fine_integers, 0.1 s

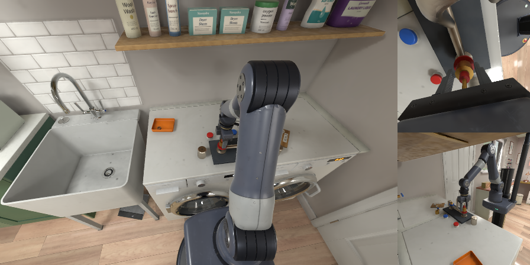R 483 -69 94, 0 0 -100, -100 5 0, 50. Camera 19 140 722, 66 -11 -75, -17 -99 0
48259,-6891,9448,21655,-22758,-63,4960

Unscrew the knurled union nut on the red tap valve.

48259,-6843,9427,17602,-26019,-65,2660
